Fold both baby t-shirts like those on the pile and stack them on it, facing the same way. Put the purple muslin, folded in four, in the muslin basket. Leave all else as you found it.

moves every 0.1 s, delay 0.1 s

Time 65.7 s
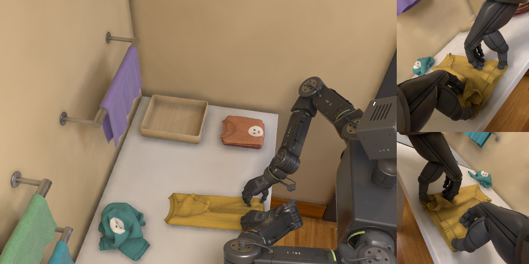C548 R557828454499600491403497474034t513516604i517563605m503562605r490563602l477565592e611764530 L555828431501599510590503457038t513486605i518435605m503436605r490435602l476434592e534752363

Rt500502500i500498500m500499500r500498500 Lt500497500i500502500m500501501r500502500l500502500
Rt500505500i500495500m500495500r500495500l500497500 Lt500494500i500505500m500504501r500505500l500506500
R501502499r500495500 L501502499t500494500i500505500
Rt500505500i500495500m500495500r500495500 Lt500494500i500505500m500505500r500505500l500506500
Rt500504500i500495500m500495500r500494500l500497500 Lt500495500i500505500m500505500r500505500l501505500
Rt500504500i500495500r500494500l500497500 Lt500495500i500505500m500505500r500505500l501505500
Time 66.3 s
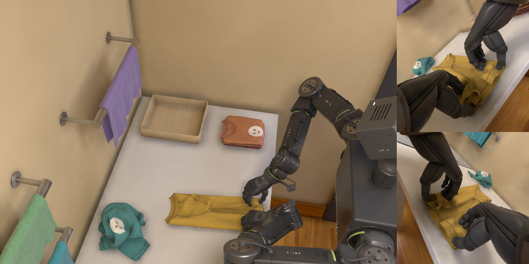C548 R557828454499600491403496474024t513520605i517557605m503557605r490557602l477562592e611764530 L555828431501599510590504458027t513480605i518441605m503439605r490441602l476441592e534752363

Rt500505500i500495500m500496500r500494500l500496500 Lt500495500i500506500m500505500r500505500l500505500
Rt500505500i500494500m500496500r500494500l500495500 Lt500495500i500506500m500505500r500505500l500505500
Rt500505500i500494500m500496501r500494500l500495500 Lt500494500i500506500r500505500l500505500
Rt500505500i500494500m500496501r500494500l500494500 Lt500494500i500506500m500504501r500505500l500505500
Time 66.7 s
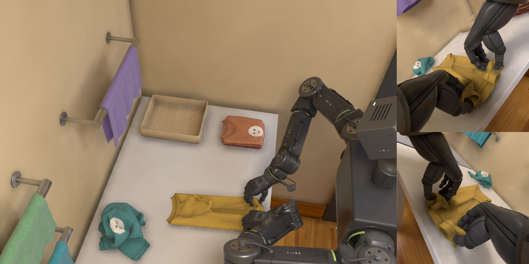C548 R557828454499600491403497474015t513524605i517551606m503552605r490549603l477557592e611764530 L555828431501599510590504457017t513476605i518447606m503444605r490448602l477447592e534752363

Rt500506499i500493499m500496500r500494500l500494500 Lt500493499i500507499m500504500r500505500l500505500
Rt500506500i500493499m500495500r500494499l500494499 Lt500493499i500507499m500505500r500505500l500505500
Rt500506500i500493499m500495500r500494499l500494499 Lt500493499i500507499m500505500r500505500l500505500
Rt500506500i500493499m500495500l500494500 Lt500493499i500507499r500505500l500505500
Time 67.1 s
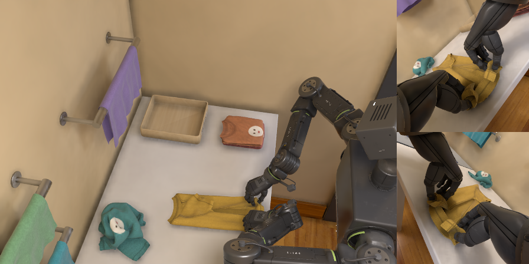C548 R557828454499600491403496474006t513528605i518546606m503547605r490542602l477549592e611764530 L555828431501599510590504457008t513471605i518452606m503448605r490454602l477453592e534752363

Rt500508499i500493498m500495500r500497500 Lt500498499i500507498m500505500r500505500l500505500
Rt500505499i500495499m500498500l501495500 Lt500492497i499506498m500501499r500502500l500501500
Rt501517495i499491497m500496498l501495500 Lt501479492i498512495m500504498r500501500l501500500
Rt503529487i498485493m501493496 Lt503467485i498517492m500507497
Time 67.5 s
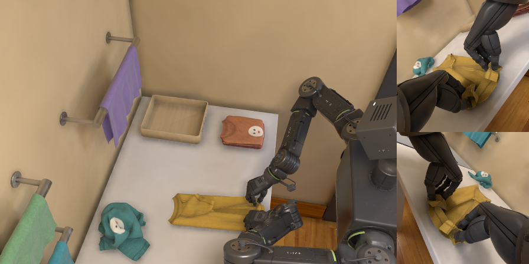C548 R557828454499600491403496474003t513529606i519544606m503545606r489538602l477543592e611764530 L555828431501599510590504457005t513471605i518455606m503450605r490458602l476458592e534752363

Rt504538479i497478489m501490495 Lt504465481i498520490m500508497
hold
hold
Ri498478489
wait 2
Li498522490r500501500
hold
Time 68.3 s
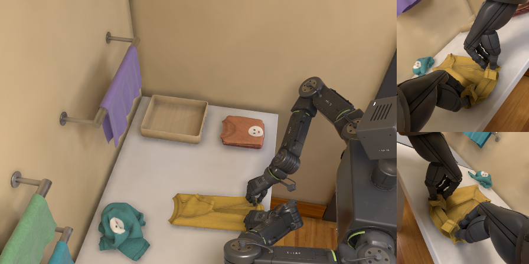C548 R557828454499600491403496474000t513532605i518544606m504545605r489538602l477540592e611764530 L555828431501599510590504457001t513467604i518454607m503452604r490459603l477457592e534752363

Lm501508497
Ll500501500
hold
Lt504467481
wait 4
R499497500 L499497499
R498491500 L497491499499500499500e499490499
R496486500501500499500 L495486499e499485499
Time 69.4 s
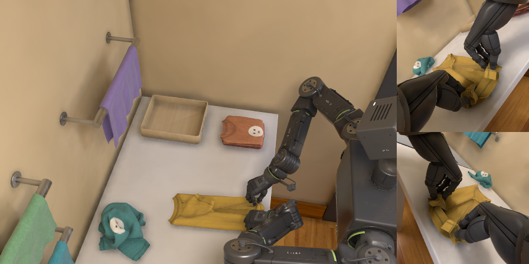C548 R556827454499600491403497475000t513532605i518544606m504545606r489538602l477540592e611764530 L555827431501600510590503458001t513466604i518453607m503452605r490459603l477458592e534751362

R495482500 L494482500
R493480499501500499500 L493480500499500500500i498524489
R492479500 L492479500499500499500
R490479500500500498500e491487500 L490479500499500499500r500501500
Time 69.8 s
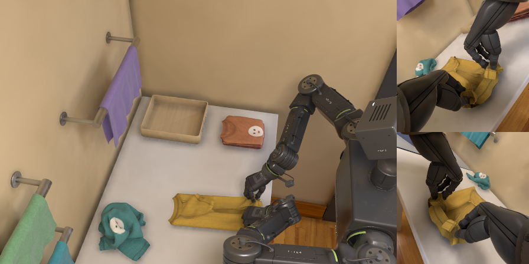C548 R554820454500600491403498475000t513532605i518544606m504545606r489538602l477540592e609761531 L552820431502600509591502458000t513465604i518452607m503452605r490459603l477458592e533745361

R488479500 L488479500499501499500
R485478501501500498500 L485479501499501498500e501472494
R483478501501500498500 L482478501499500498500e502465495
R480478501501500497500 L480478502499500498500e503466495
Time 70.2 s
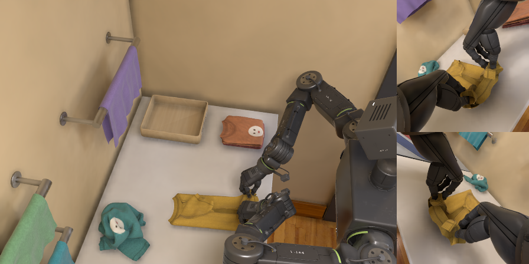C548 R549813455503600492403501475000t513532605i518544606m504545606r489538602l477540592e606756531 L547813432504600507590499457000t513465604i518452607m503452605r490460603l477458592e533736358

R477479501501500497500 L477478502499500497500
R474481501501500497500 L475480502499500497500
R472483502501500497500 L473482501499500497500e502491487
R471485502501500497500 L471485502498500497500e501495489
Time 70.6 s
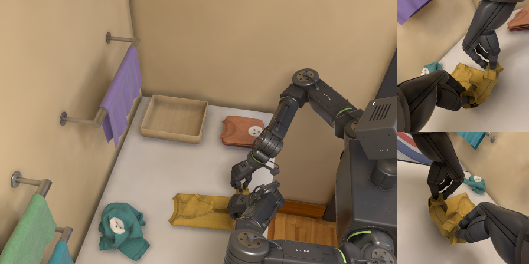C548 R540806456507600493403505475000t513532605i518544606m504545606r489538602l477540592e600753529 L538806433508600506590495457000t513465604i518452607m503452605r490460603l477458592e534729355

R470486502501500497500 L469486502498500497500e501495490
R468488502501500497500 L468489503498500497500e501495494
R468491502501500496500 L468492502499500496500e501496497
R467495502502500496500 L467496502499500496500
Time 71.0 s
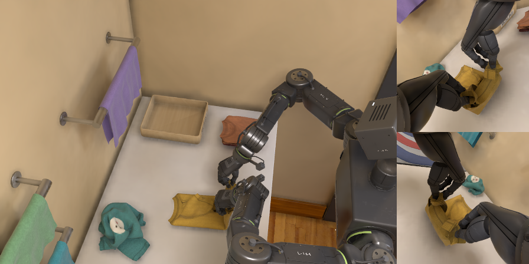C548 R529802457512599494404510475000t513532605i518544606m504545606r489538602l477540592e592751526 L527802434512599503590490457000t513465604i518453607m503452605r490460603l477458592e535727352

R467499502502500496500 L467499502499500496500
R467502502501500497500 L467502502498500497500
R468503503501500497500 L468503502498500497500
R470505503501500497500 L470505503498500497500
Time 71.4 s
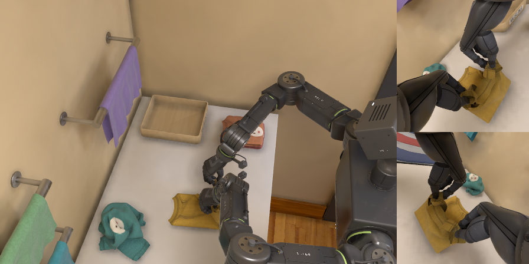C548 R517803458517598495405515474000t513532605i518544606m504545606r489538602l477540592e584751521 L515802435517598501589485457000t513465604i518453607m503452605r490460603l477458592e534729353

R472507503501500497500e479499484 L472507503499500497500
R474510502501501497500e479501483 L474510502499500498500
R475512502501501498500 L475513501499500498500
R477515501502500498500 L477516501499499498500
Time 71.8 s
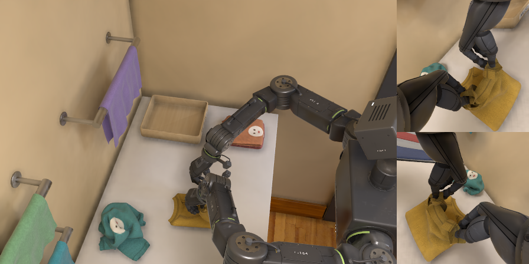C548 R507806459521598496405520475000t513532605i518544606m504545606r489538602l477540592e578751515 L505806436521598499588480458000t513465604i518453607m503452605r490460603l477458592e534733356

R480517501501500498500 L479517501499499498500e499515512
R483518501 L483517501e499514513
R486517501501500499500 L486517501499500499500
R488517501 L489517501
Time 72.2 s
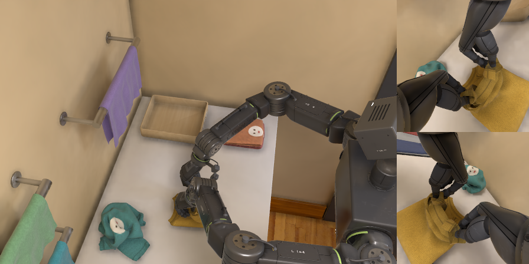C548 R500812459524597497406522475000t513532605i518544606m504545606r489538602l477540592e573754510 L498812437524597498588478458000t512465604i518453607m503452605r490460603l477458592e533738360

R490517501501500499500 L490517500
R491517501 L491517500500500499500
R493517500 L493517500
R495516500 L494516500
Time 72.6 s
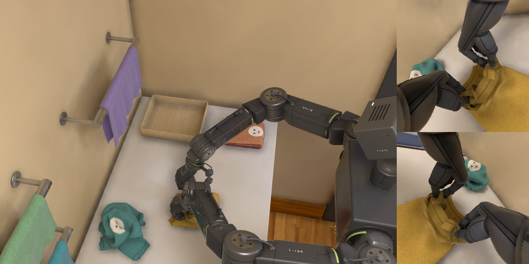C548 R497818460525597498406524475000t513532605i518544606m504545606r489538602l477540592e571757506 L495818437525597498588476458000t512465604i518453607m503452605r490460603l477458592e533743363

R496514500501500500500 L496514499499500500500
R498509500 L498509499
hold
R501500499500500500500
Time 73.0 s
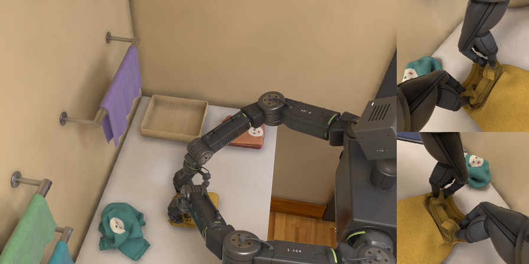C548 R495822460525597498406524475000t513532605i518544606m504545606r489538602l477540592e570759505 L493822437526597497588475459000t512465604i518453607m503452605r490460603l477458592e534746364

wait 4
R501499500
hold
R500499500
hold
hold
hold
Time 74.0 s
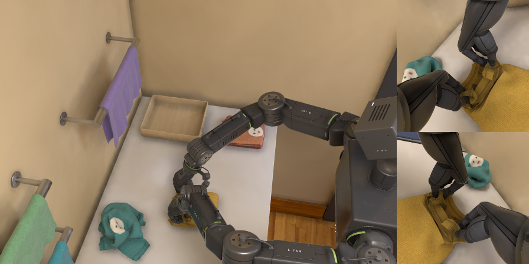C548 R495822460526597498406524475000t513532605i518544606m504545606r489538602l477540592e570759505 L493822437525597497588476459000t512465604i518453607m503452605r490460603l477458592e534746364

Rt504535480r500501500 L501499499t505469482i498524489
Rt503524489i499488495m499497497r499507501l498505501 L500498499501500500500t503480490i499514494m500502498r499493501l498494501
R500498499t500500498i500508500m499510499r499515501l497517502 Lt501504499i500496499m500491500r499484501l497485501
Rt499482500i499517500m499518500r498525500l500525500 L499498499t500521501i500483498m500485500r499477500l499478500
R499498499t499477500i499520499m500515500r501518500l501520499 L499499499t500524501i500484499m500486500r500484499
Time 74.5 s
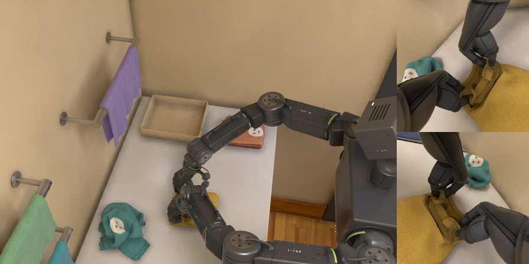C548 R495822460526597498406524475011t513530604i519552606m503554605r488553603l475556594e569759504 L493822437526597498588476458012t513470604i518447606m503444605r488445603l475444593e534746364

R499498499499500500500i499516498m500512500r502509499 L498499499t500520501i500485499m500490501r501493499l501490499
R497498500499500502500t500493500i499507499r501506499l501505499 L497499499501500502500t500508500i500494500r501495499l502495499
R496499500499500504500 L495498499502500504500t500501500i500499500
R493499501499500506500r500503500 L493498499503500505500
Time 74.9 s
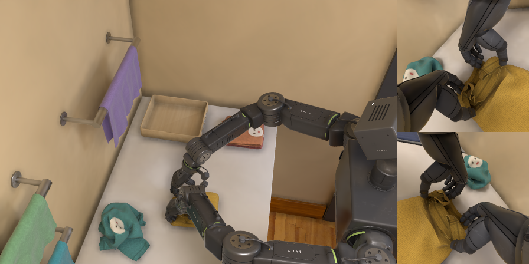C548 R494822460524597497406522475041t512512605i517566605m503566605r489565602l477567592e569759504 L492822437524597498588478458041t513488605i518434605m503434606r489435602l477433592e533747364

R491499502498500506500i500499500 L491499499503500506500l500499500
R489499502498500507500m500499500 L489499499503500506500r500499500
R488499502499500507500 L488500499503500506500e500502502
R487499502499500507500 L487499500503500506500e500502504
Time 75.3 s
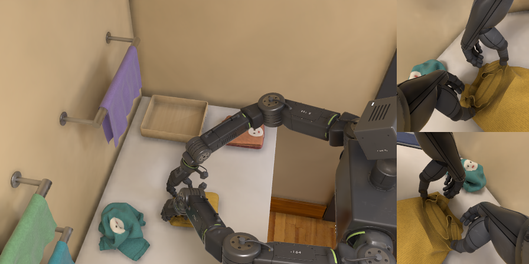C548 R490822461516599495404514475040t512513605i517566605m503566605r490566602l477568592e570760504 L487822437517599502589485458040t513487605i518435606m503434606r489434602l477432592e533747363

R486499502499500507500 L486499500503500506500e501502503
R486499503498501507500 L485498500503500506500
R486498502498501507500 L486498500503500507500
R488497502498500507500 L488497499503500507500
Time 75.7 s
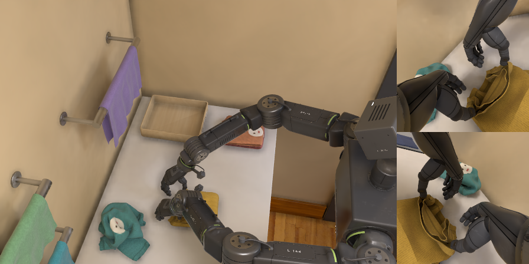C548 R484822462508599493403506475040t512513605i517566605m503565605r490566602l477568592e569761503 L482822437510599505590493457040t513487605i518435606m503434606r489434602l477432592e534747364

R491497501499500506500 L491497498503500506500
R496496501499500505500 L495496496503500505500
R500495501 L498495495
R502492502499500503500 L500492494501499502500
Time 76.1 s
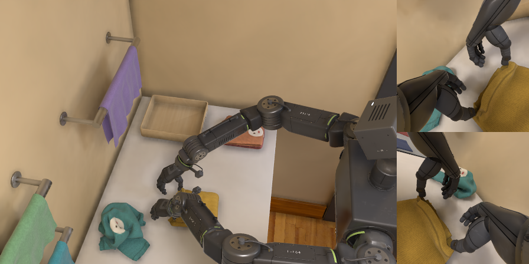C548 R481821462502600491403500475040t512513605i517566605m503565605r490566602l477568592e570762503 L479821437504600508590500457040t513487605i518435606m503434606r489434602l477432592e533747362

R503489503 L500489493501499502500
R504486505500500502500 L502487492501500502500
R506484506500500502500 L503484492501500502500
R507482507e506491510 L505482491
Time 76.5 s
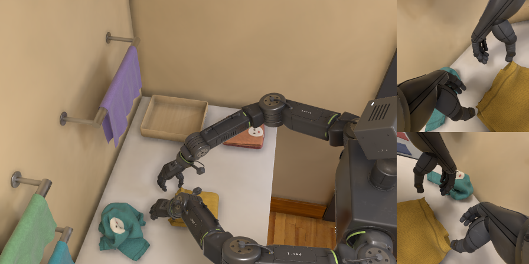C548 R482816464500600491403497475040t512513605i517566605m503565605r490566602l477568592e572760506 L479817434501600509591503458040t513487605i518435606m503434606r489434602l477432592e533744358

R508480508499500502500e508489512 L506479491501500502500
R510477509 L508478489
R511476509499500502500 L510476488501500502500e501482483
R513474510 L512475487e502479483
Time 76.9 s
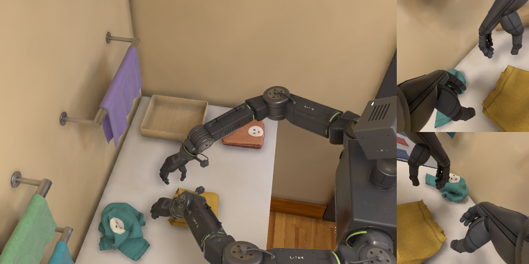C548 R485809467497599490403495475040t512513605i517566605m503565605r490566602l477568592e575756511 L481809431499599510590505458040t513487605i518435606m503434606r489434602l477432592e533739352

R514475510500500502500 L513474487501500501500e503480481
R511481507 L511481490e502488487
hold
hold
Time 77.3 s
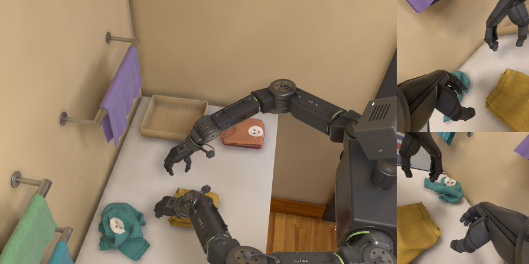C548 R488802470495599490403493475040t512513605i517566605m503565605r490566602l477568592e579754516 L484802428498599511590507458040t513487605i518435606m503434606r489434602l477432592e534734347

hold
hold
R504498498500497500500t500498500i500503500m500503500r500503500l500503500 L501498498
R506496496501493500500t500492500i500508500m500509500r500508500l500508499 L501497497
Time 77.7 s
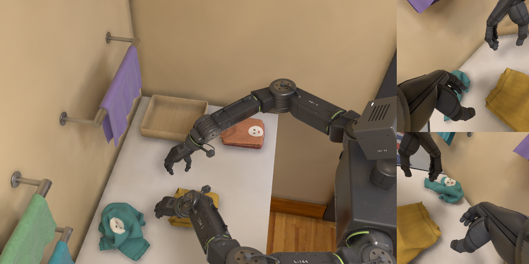C548 R488802470496599490404493474041t512512605i517566605m503566605r490567602l477569592e579754516 L484802428498599511590506458040t513487605i518435606m503434606r489434602l477432592e534733347

R508495495501491500500t500491500i500510500m500510500r500509500l500509499 L501496495499500501500
R509495495502490499500i500507500r500507500 L501495494
R510495495502489499500 L501495494
R510495494502488499500 L501495494499500500500
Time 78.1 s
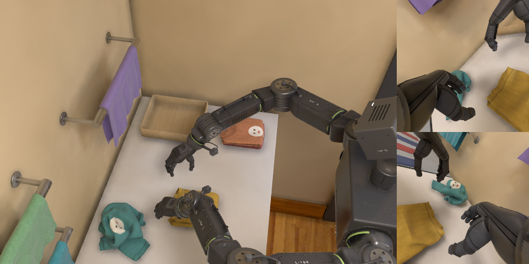C548 R491801469498600492407495463059t512504605i517576605m503576605r490576602l476578591e580753517 L484801426497599510590507458040t513487605i518435606m503434606r489434602l477432592e534732345

R510495494502488500500 L502495493
R511495494502487500500 L502495493499500501500
R511496493502486499500 L501494493499500501500
R512496493502486499500 L501494493
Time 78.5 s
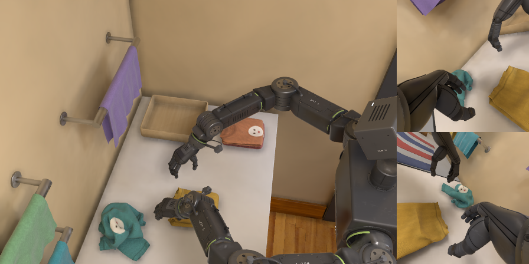C548 R495800467499600494414496448060t512503605i517576605m503576605r490576602l477578591e580753517 L484799424497600509590507458040t513487605i518435606m503434606r489434602l477432592e535731344

R511496493502486499500 L501494492499500500500
R512496493502485499500 L501494492499500500500
R512496492502484499500 L501494492499500501500
R512497492502484499500 L501494492499500501500
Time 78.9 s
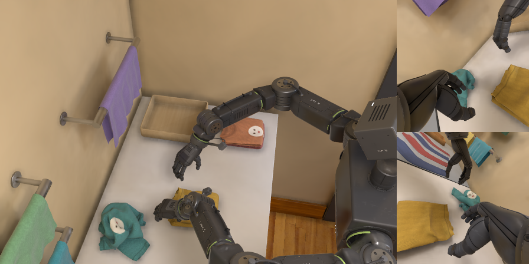C548 R498798465501600496425498434060t512503605i517576605m503576605r490576602l477578591e581753517 L484797421496600508590507457040t513487605i518435606m503434606r489434602l477432592e535730341

R512497492502484499500e496498497 L501494491
R512497492503484499500 L501494491498500500500
R512497492503483499500 L501493490
R513498492503483499500 L501493491498500501500
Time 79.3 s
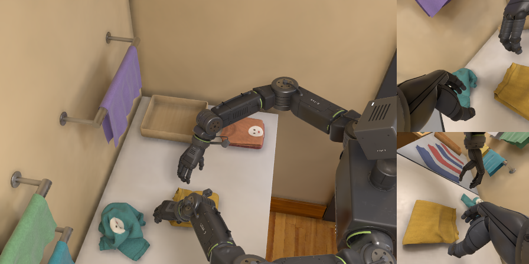C548 R502798462502600500440501420060t512503605i517576605m503576605r490576602l477578591e580752517 L484795418496600506590506457040t513487605i518435606m503434606r489434602l477432592e536728339

R512498492503482499500 L501493491
R512498492503482499500 L502494491499501501500
R512498492503482499500 L501494490
R512499492502482499500 L501494490499500501500
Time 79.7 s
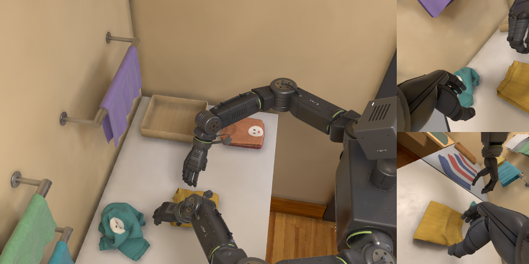C548 R507797460502600504459505409060t512503605i517576605m503576605r490576602l477578591e578753515 L484793415495600505590507457040t513487605i518435606m503434606r489434602l477432592e537727336

R512499492502482499500 L501493490498500501500
R512499492503481499500 L501493490
R512499491504481500500e492496493 L501493490
R511500491506480501500e492492493 L501494489
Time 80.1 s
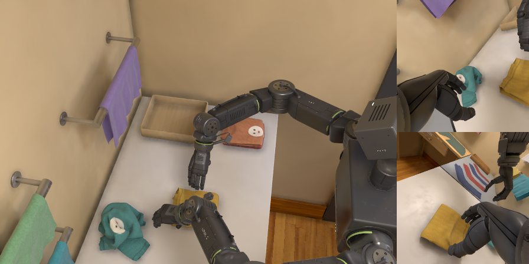C548 R510797457502600508481508402060t512503605i517576605m503576605r490576602l477578591e576753513 L484791412494600503590507457040t513487605i518435606m503434606r489434602l477432592e538726334

R511501491507480502500e491487493 L501494489500500501500
R512501491507480502500e490485492 L501494489e504495492
R512502490507480502500e489484491 L502494489
R512503490507480502500e490483491 L502493489
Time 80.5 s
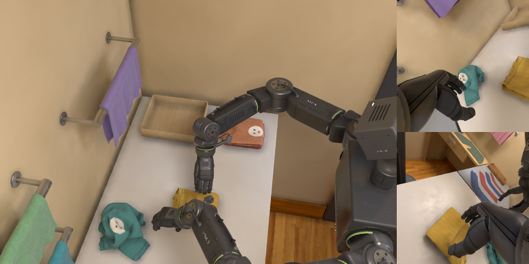C548 R514798455496599516505516401060t512503605i517576605m503576605r490576602l477578591e573748511 L484789408493600503590508456040t513487605i518435606m503434606r489434602l477432592e539724331

R511505491507479503500e489483490 L501493489
R511505490507479503500e491485490 L501494489500500501500
R511506491507480503500e490486489 L501494489e502498495
R511506491507480502500e490487488 L501494489
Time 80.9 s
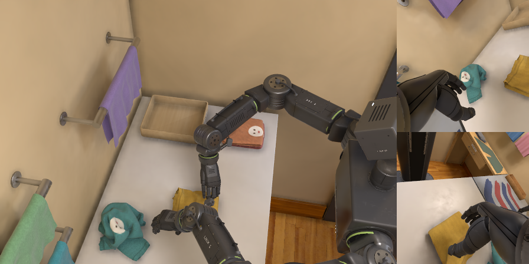C548 R517800452488597523528525408060t512503605i517576605m503576605r490576602l477578591e571742508 L484787404492600503590508457040t513487605i518435606m503434606r489434602l477432592e541723327

R510506492507480502500e490485487 L501494489501500501500
R509506492507480502500e490489487 L501494489
R509507492507481502500e491489487 L501495489
R509507493507481502500e491487486 L501495490
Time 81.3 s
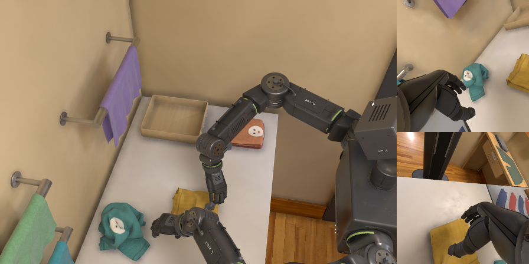C548 R520802449479594527549534420060t512503605i517576605m503576605r490576602l477578591e568737504 L484785400491600504590510457040t513487605i518435606m503434606r489434602l477432592e543722324

R509508495507481502500e492489487 L501496491
R508507495506481503500e492490487 L500495491500500501500
R507507496506482503500e494490489 L500495491
R507506497505482503500e494491489 L500495491
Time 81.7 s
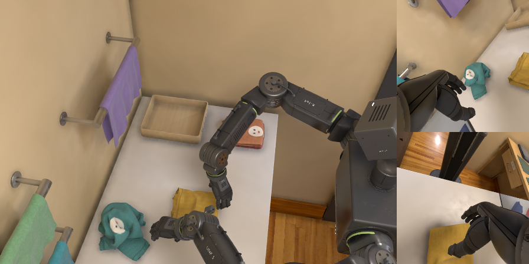C548 R522805447469591528565541436060t512503605i517576605m503576605r490576602l477578591e565733500 L484784397491599504590510457040t513487605i518435606m503434606r489434602l477432592e544722321

R506506498504483503500 L500496492
R506506498502483503500 L500497493500500501500
R505507499502484503500 L500497493
R505507499501484503500 L500497493501500501500
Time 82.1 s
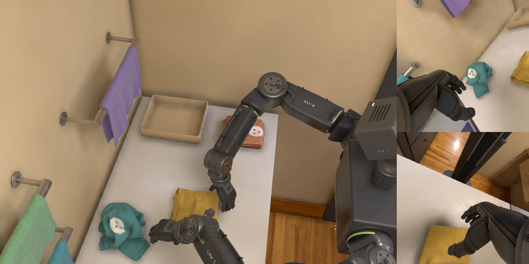C548 R524808446460589524575546452060t512503605i517576605m503576605r490576602l477578591e565732499 L483783394490599504589511457040t513487605i518435606m503434606r489434602l477432592e546722318

R505507499501484503500 L501497493
R505507499501485503500 L501497494
R505507499502485504500 L500497494500500501500
R504507500501486503500 L500497495
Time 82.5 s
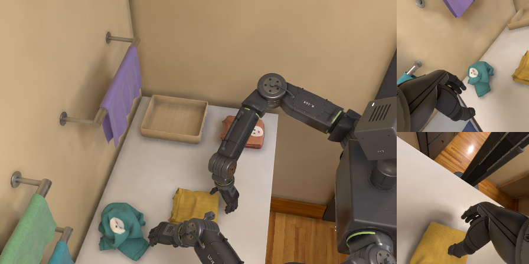C548 R525810446453587517580550468060t512503605i517576605m503576605r490576602l477578591e564733499 L483782392489599505589512457040t513487605i518435606m503434606r489434602l477432592e547722316

R504506500501487503500 L500498495500500501500
R503506501501488503500e500500500 L500498495
R503506500501488503500 L500498496
R503506500501488503500 L500497496501500501500
